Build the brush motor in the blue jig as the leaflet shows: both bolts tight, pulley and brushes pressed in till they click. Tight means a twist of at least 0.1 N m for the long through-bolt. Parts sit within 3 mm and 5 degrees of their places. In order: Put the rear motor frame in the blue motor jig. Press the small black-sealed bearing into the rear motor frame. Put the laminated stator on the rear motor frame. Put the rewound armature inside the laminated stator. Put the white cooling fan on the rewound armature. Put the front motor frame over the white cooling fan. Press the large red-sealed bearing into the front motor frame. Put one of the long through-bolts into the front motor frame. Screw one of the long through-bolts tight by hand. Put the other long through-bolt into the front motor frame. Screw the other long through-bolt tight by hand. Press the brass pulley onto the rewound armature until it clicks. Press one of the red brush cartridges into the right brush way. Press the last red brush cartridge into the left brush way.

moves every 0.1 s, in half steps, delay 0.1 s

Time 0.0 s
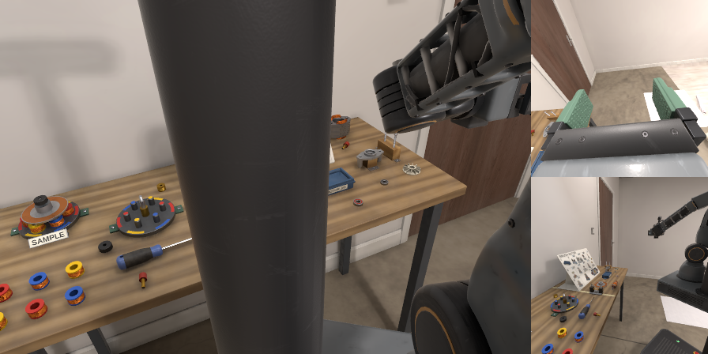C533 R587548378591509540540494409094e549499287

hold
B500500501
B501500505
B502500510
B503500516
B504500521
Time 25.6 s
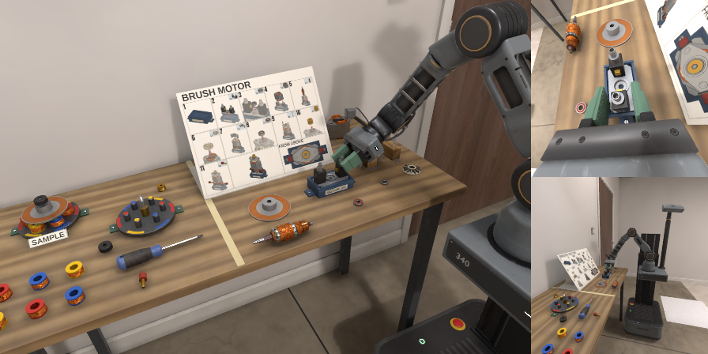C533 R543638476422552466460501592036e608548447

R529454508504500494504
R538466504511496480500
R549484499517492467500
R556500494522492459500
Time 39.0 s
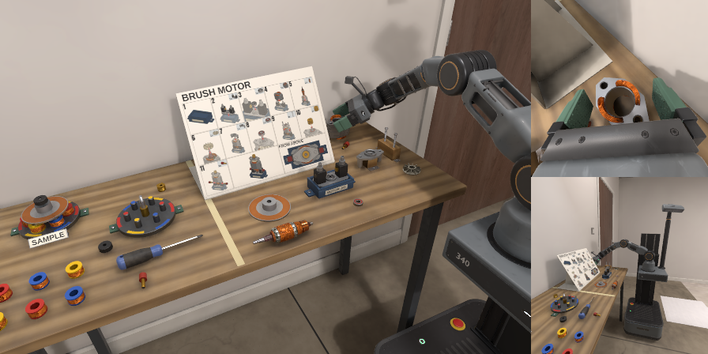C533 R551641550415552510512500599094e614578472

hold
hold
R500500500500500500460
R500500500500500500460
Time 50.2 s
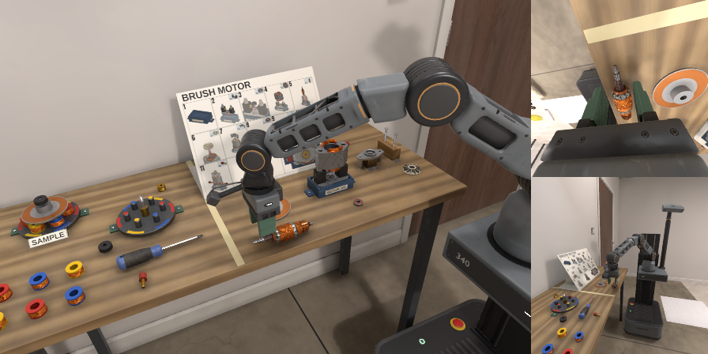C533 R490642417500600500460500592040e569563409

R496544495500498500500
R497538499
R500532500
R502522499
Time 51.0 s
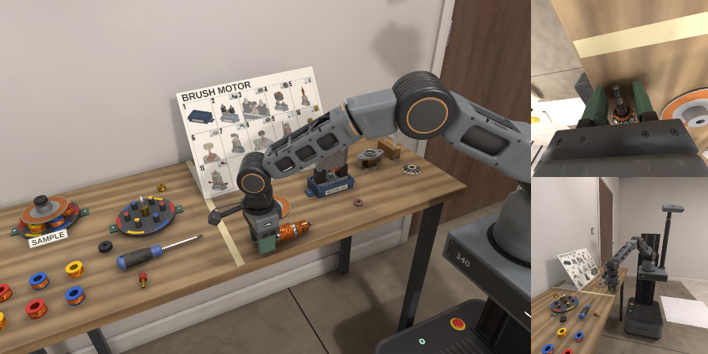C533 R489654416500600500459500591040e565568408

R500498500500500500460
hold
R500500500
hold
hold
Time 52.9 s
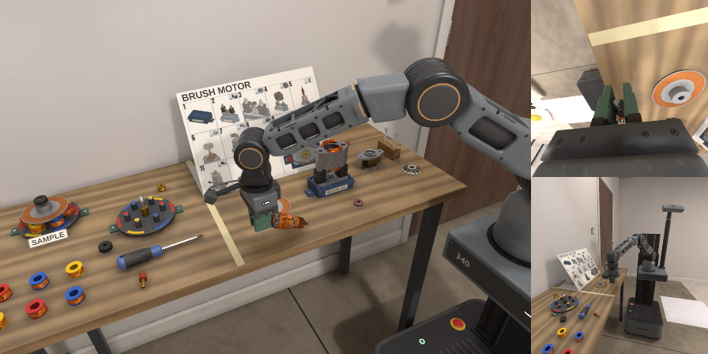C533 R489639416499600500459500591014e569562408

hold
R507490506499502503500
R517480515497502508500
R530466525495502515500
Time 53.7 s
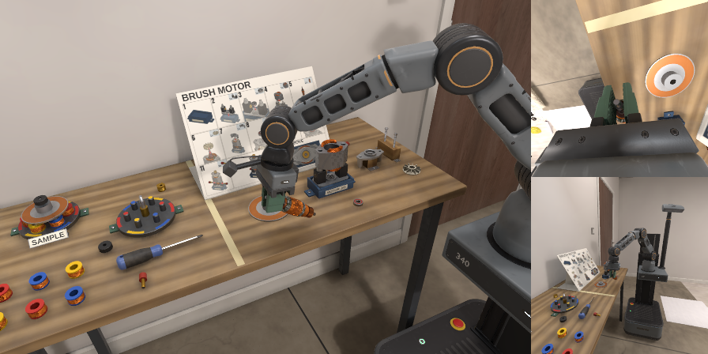C533 R497629423481598494463499593014e583547412

R564424556487506538500
R563426554487506538500
R563426554487506538500
R563424554487506538500
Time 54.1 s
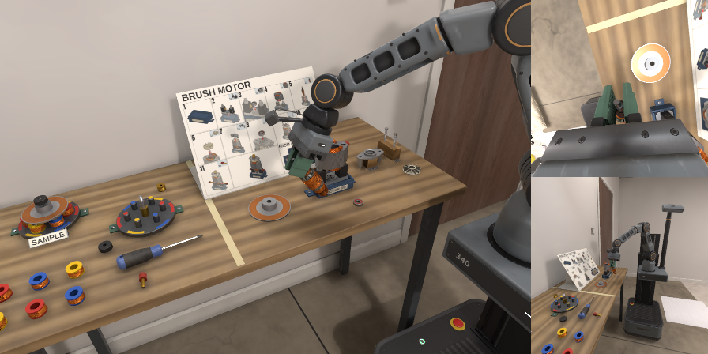C533 R511614435453587486467498595014e605535413

R563424554487506538500
R561426555487506538500
R561426553487506538500
R554434547490506534500
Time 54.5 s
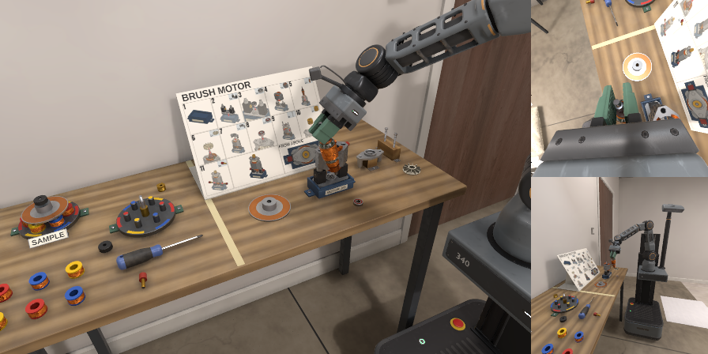C533 R525598447430569481473498596014e622530410

R546444539492506529500
R531460528493504520500
R518474518495502513500
R508488510
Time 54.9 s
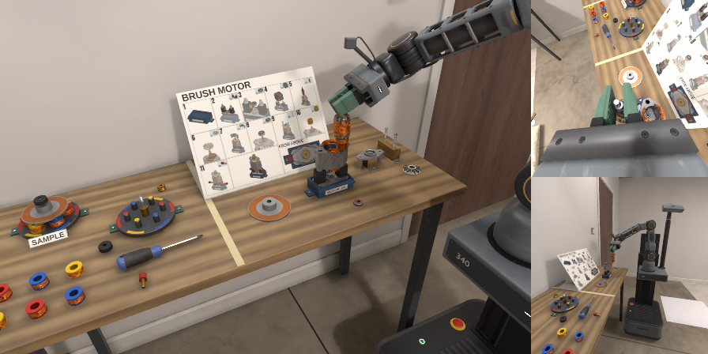C533 R535587455416551480477499597014e629529407

hold
hold
hold
R497500514
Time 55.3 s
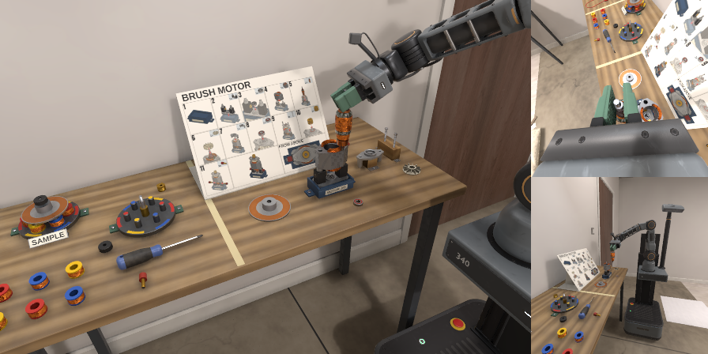C533 R536585456415548480477500597014e629529407

R493502531
R489504548498500501500
R488504555
R488506555
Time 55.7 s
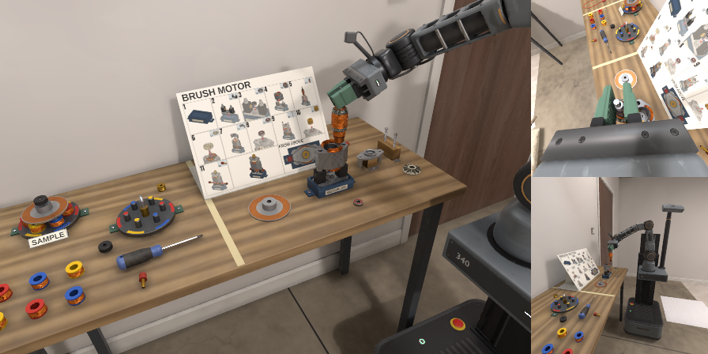C533 R534586464415548479477500597014e626529412

R489508548
R492518529
R498528512
R501538502
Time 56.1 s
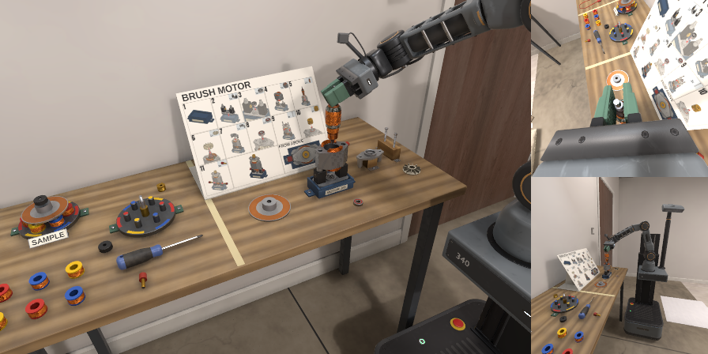C533 R532589472415548480477500597014e620532420

R502542499
R500544500
R501546497500498500500
R501546497
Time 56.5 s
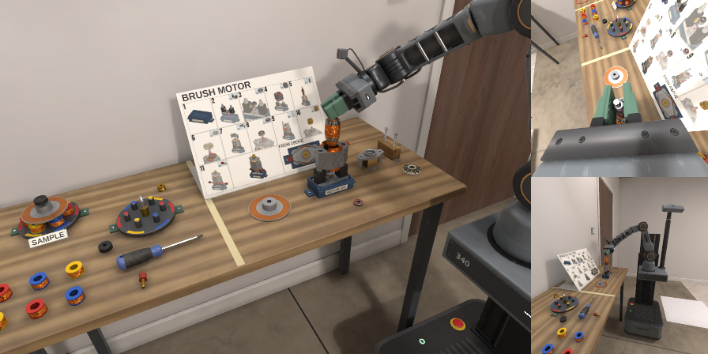C533 R532599472415548480477500597014e618533423

R502546499
R502544499
R500542500
R502534499
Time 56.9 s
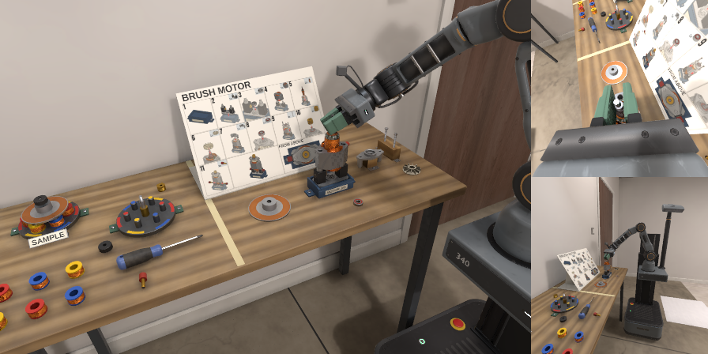C533 R532609472415548479476500597014e615535427

R502524499
R502510499
hold
hold
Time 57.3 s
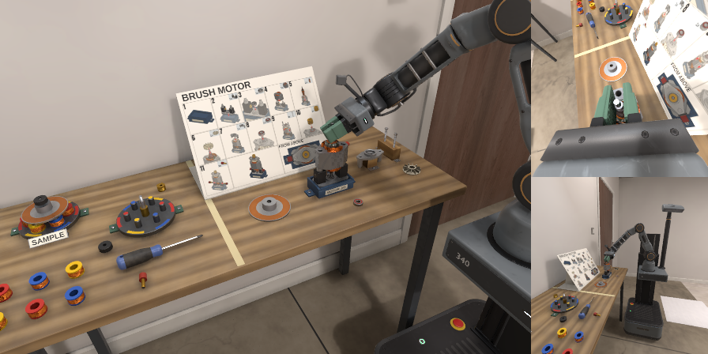C533 R532613472415548479476500597014e613536430

hold
R500498500
R500502500
R501508502
R503512501
R503512501
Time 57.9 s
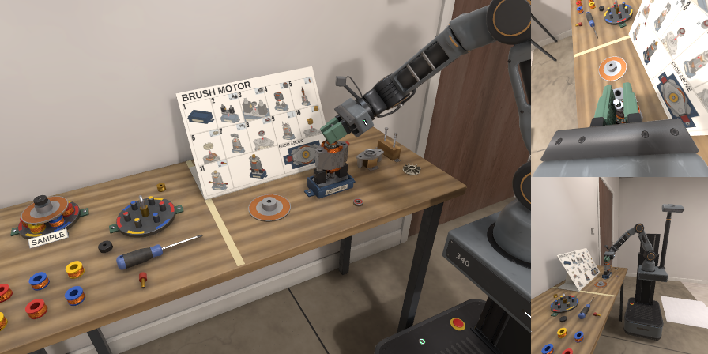C533 R532615472415548479476500597014e613537430

R502510499
hold
hold
hold
R501500502500500500512
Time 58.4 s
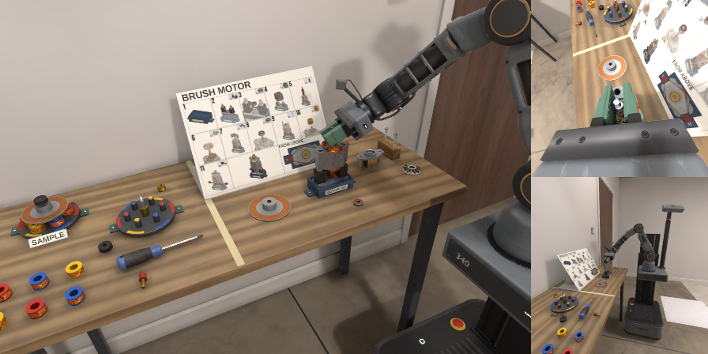C533 R532616472415548479476500597014e612537431

hold
hold
hold
hold
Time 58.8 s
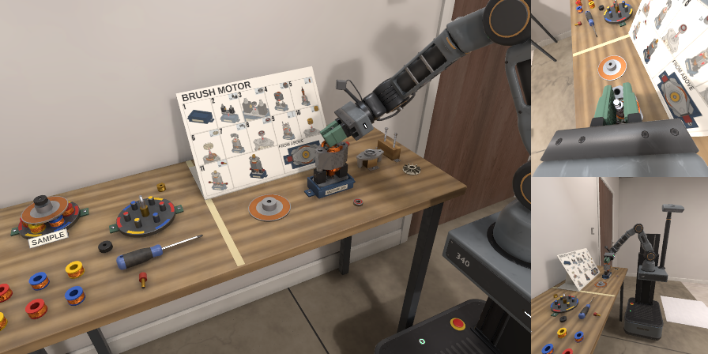C533 R532616472414547479476500597017e612538432

hold
hold
hold
hold
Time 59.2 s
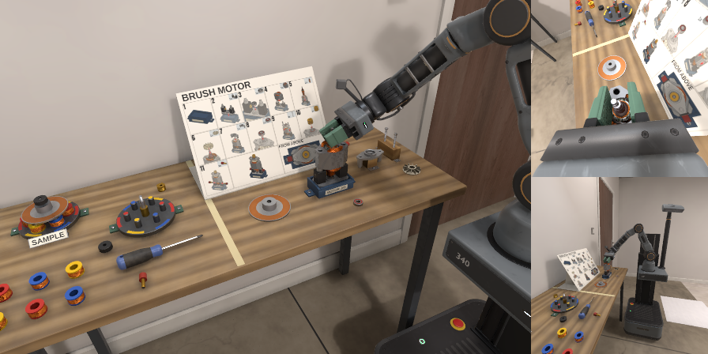C533 R532616473414547479476500597026e612537431

hold
hold
R506486500
R516472502500500500540
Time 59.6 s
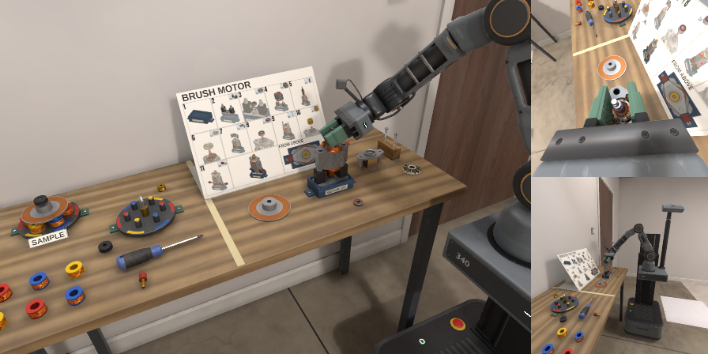C533 R532616472415548479476500597026e612537431

R528460506499500498540
R537462511499502498540
R551484514501502497540
R567514516500502496540
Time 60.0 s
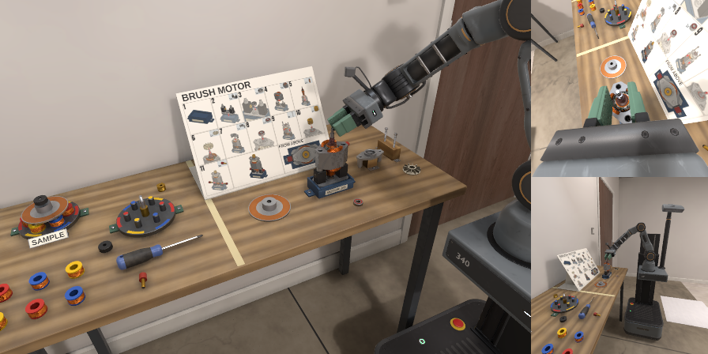C533 R539609474415548480477500597031e617535428

R583536522500504494534
R594548524501504493500
R601552525501504493500
R601554525501504493500
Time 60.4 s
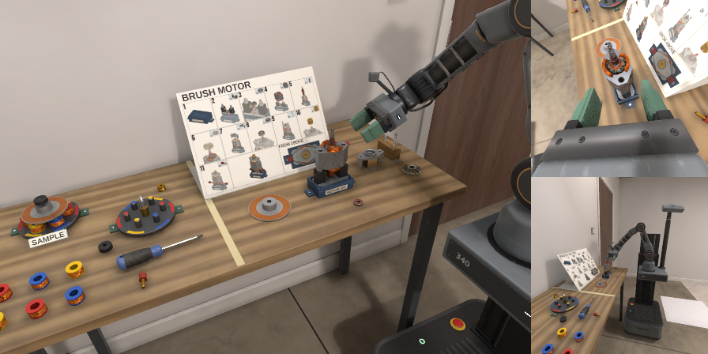C533 R557617479417552483480500598067e622534429

R602554527501504491500
R604554527501504491500
R604554527501504491500
R601554525503504492500
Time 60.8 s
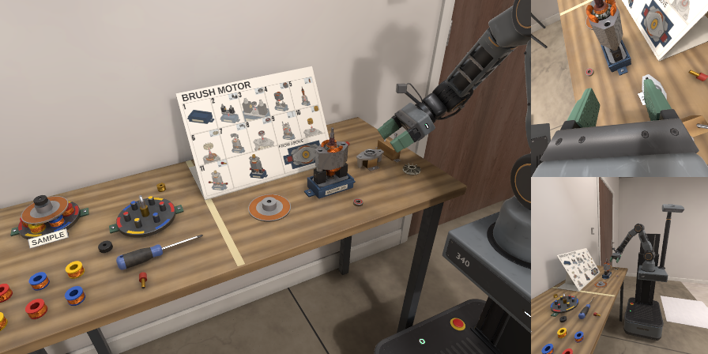C533 R579628485419557485483501599070e627536435

R592548525503504492500
R580542521501504493500
R559532517500502494500
R537522511
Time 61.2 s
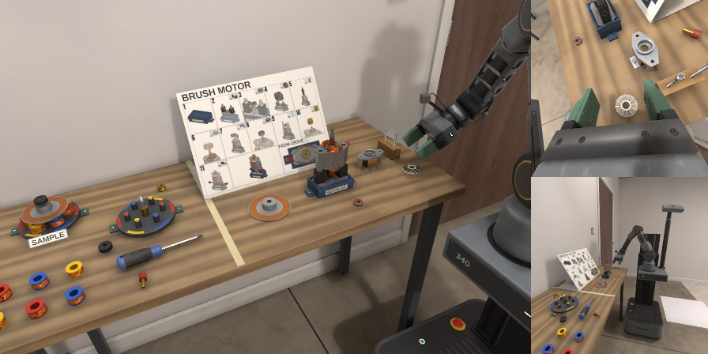C533 R598638489421561489486500599070e634540443

R518512506
R507504501
hold
hold
R493510499501502497500
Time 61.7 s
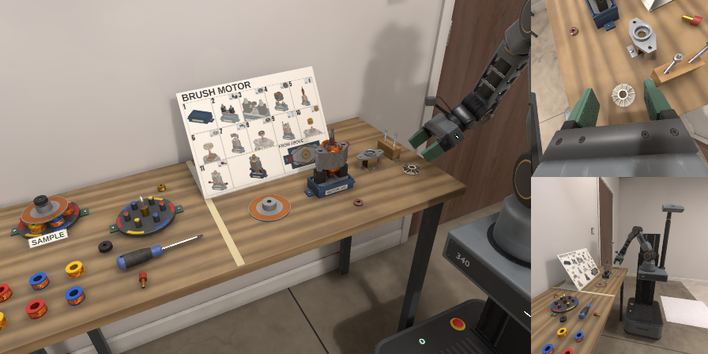C533 R601640490422562488486501599070e637542446

R488522498
R484534498
R481538497
R483534496502500499500
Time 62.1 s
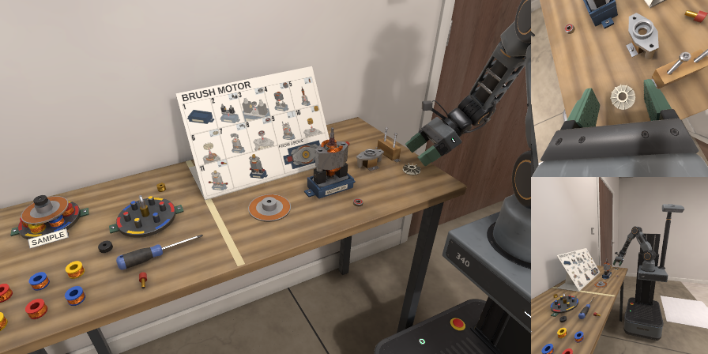C533 R599644490423563489486500599070e636543448

R488526496
R493520499
R496514502
R498506501
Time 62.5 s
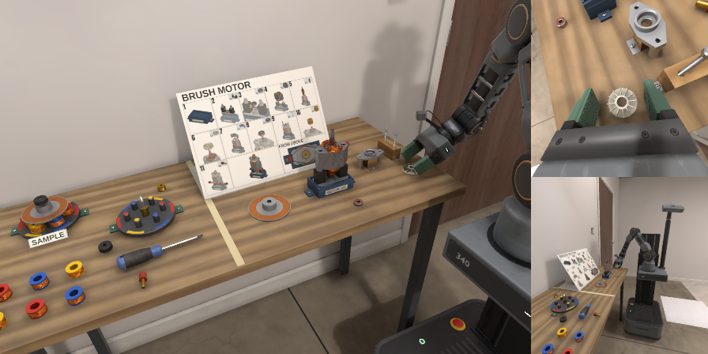C533 R596650490423563490486500599070e634546452

R500502500
hold
R500500500500500500497
hold
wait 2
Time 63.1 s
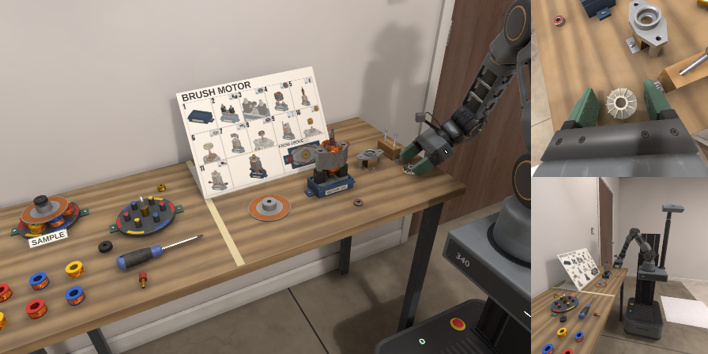C533 R596651490423563490486499599070e634547452

R500500500500500500497
hold
R500500500500500500497
hold
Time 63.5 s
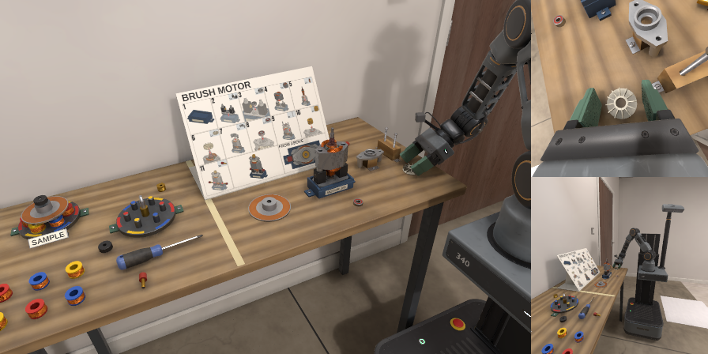C533 R596651490423563490486499599064e634547452

R500500500500500500497
hold
R500500500500500500497
hold
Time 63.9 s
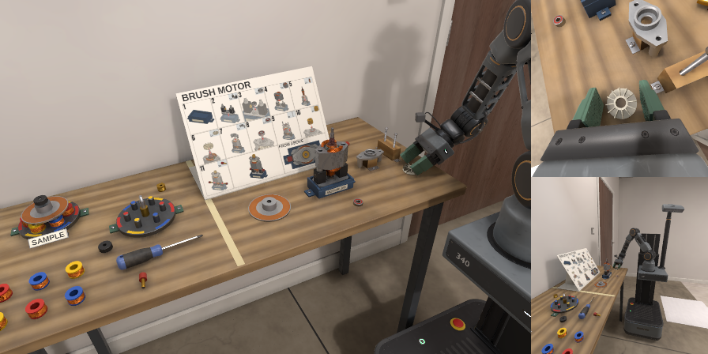C533 R596651490423563490486499599058e634547452

R500500500500500500497
hold
R500500500500500500497
hold
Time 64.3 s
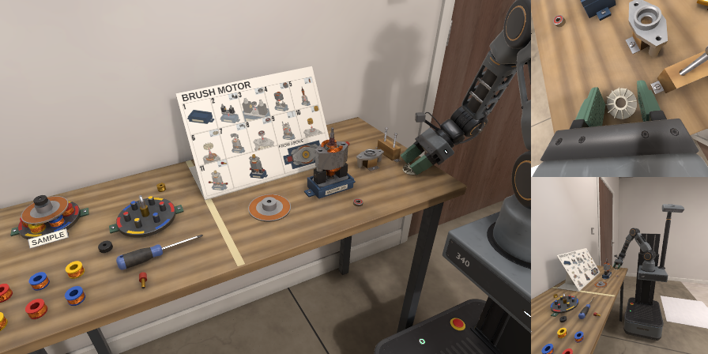C533 R596651490423563490486499599052e634547452

R500500500500500500497
hold
R500500500500500500497
R500500500500500500497
hold
R500500500500500500497
hold
R500498500
R497484499
R495464498
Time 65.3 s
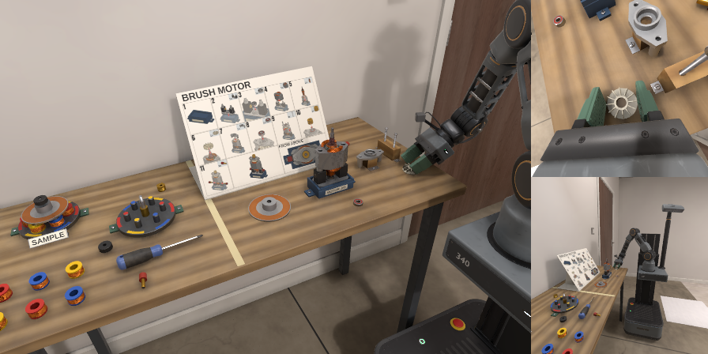C533 R596650490423563490486500599048e634547452

R482438494500504500500
R471418492500508500500
R459400489500510500500
R451392486500510500500
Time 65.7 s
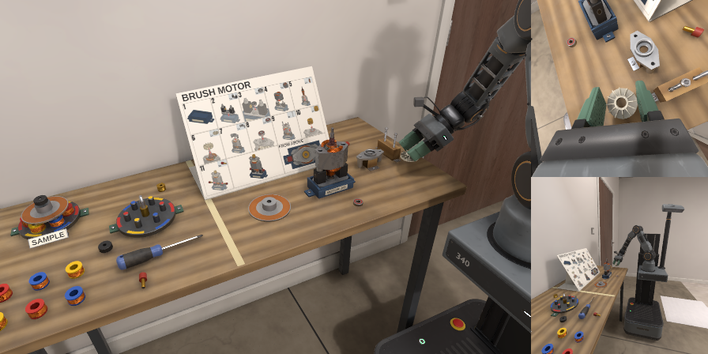C533 R592636488423563493490500600048e633540443

R439396482500512500500
R424406479500512500500
R412420476500512500500
R404434470500512500500
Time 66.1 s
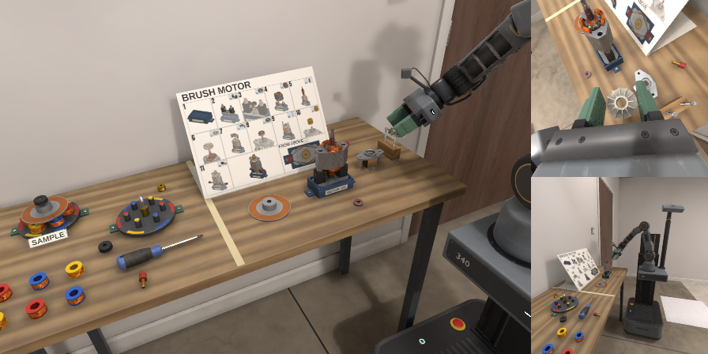C533 R577615484422563500499499600048e630531422

R396448467500510500500
R391458467500510500500
R396468469500510500500
R407472473500510500500
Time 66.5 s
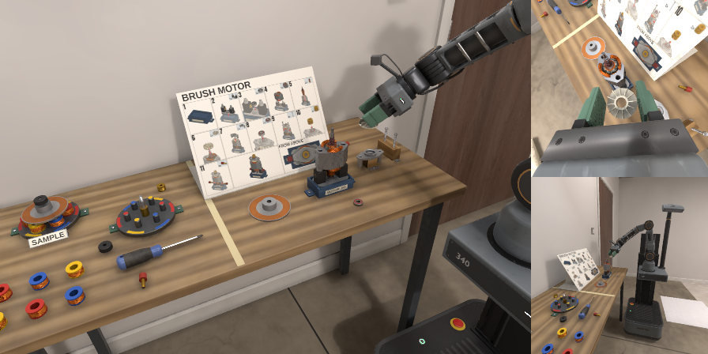C533 R555604477423563506507500600048e629529411

R431480481500508500500
R454486489503506501500
R478494494
R493500499500500500500
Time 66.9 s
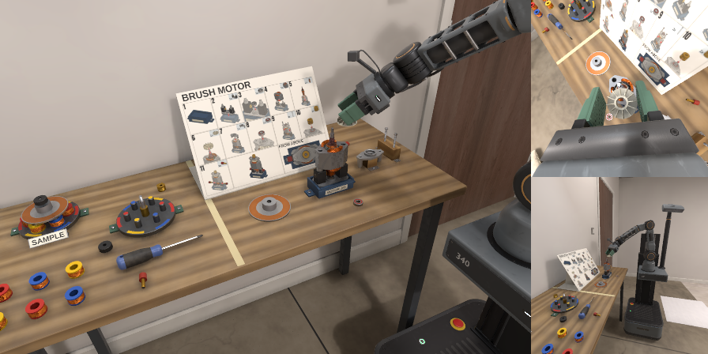C533 R542600473423563510512499599048e627529410

hold
hold
R487502501
R475506502
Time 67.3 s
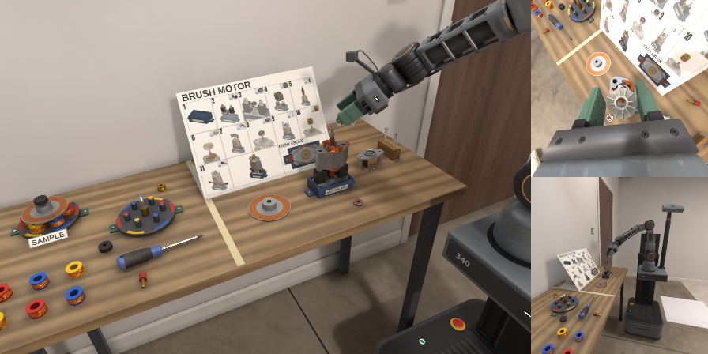C533 R542600473423563510512499599048e627529410

R465512504498498501500
R463514504
R473520502501498502500
R487528501
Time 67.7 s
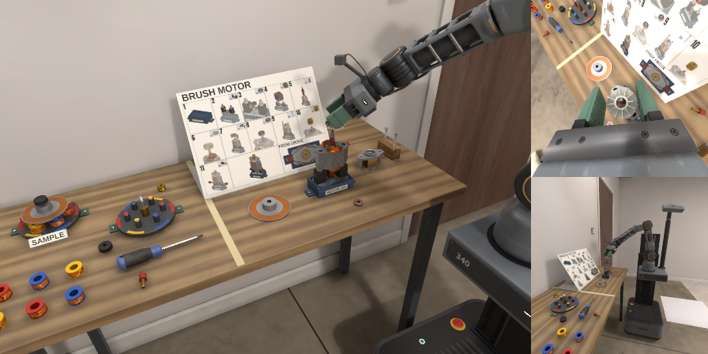C533 R534602474423563509511500599048e623530414

R498534501
R500536500
R502530499
R502522499
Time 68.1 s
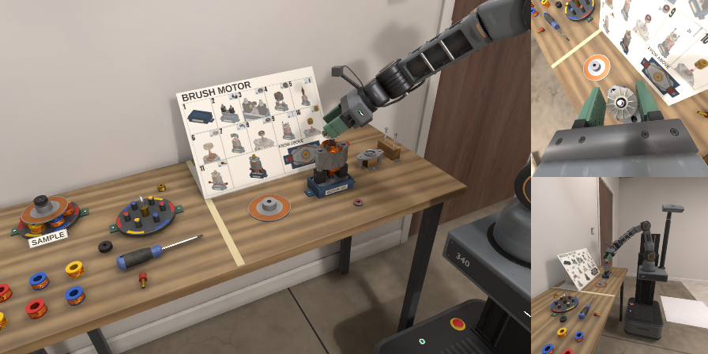C533 R534610474422563509511500599048e620531417

hold
R500504500
hold
hold
R499508498
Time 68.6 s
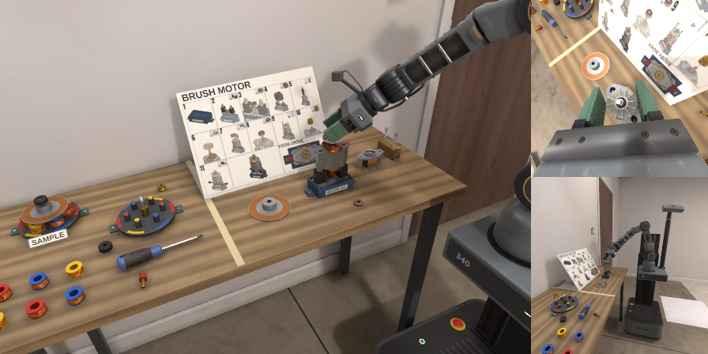C533 R534612474422562509511500599048e618532418

R499518498
R499520498
R500516500
R502508499
